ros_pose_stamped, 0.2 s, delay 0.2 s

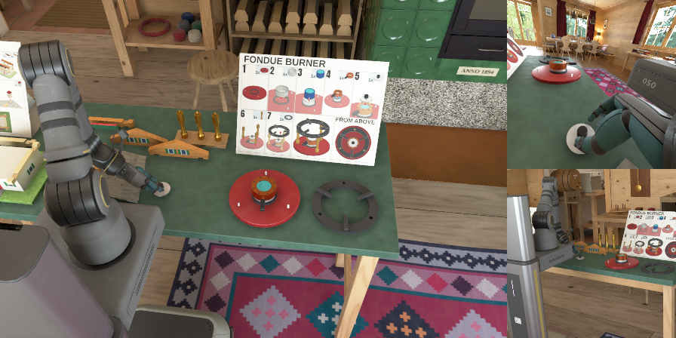R 317 -17 35, 41 -42 -81, -71 -70 0, 20, tips 13 17 104, 13 62 105, 5 36 62. Base. Camera -402 -422 936, 66 12 -74, 14 -99 -3
pose: {position: {x: 0.3166, y: -0.0172, z: 0.0346}, orientation: {x: 0.878, y: -0.366, z: 0.282, w: 0.120}}
gripper: {position: 0.0200}
thumb: {thumb_x: 0.0132, thumb_y: 0.0166, thumb_z: 0.1045}
index: {index_x: 0.0128, index_y: 0.0620, index_z: 0.1051}
middle: {middle_x: 0.0054, middle_y: 0.0364, middle_z: 0.0623}
base: {forward: 0.0000, left: 0.0000, turn_left: 0.000}

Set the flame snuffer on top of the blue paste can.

pose: {position: {x: 0.3205, y: -0.0215, z: 0.0224}, orientation: {x: 0.878, y: -0.366, z: 0.283, w: 0.119}}
gripper: {position: 0.0198}
thumb: {thumb_x: 0.0132, thumb_y: 0.0162, thumb_z: 0.1045}
index: {index_x: 0.0126, index_y: 0.0621, index_z: 0.1052}
middle: {middle_x: 0.0054, middle_y: 0.0364, middle_z: 0.0627}
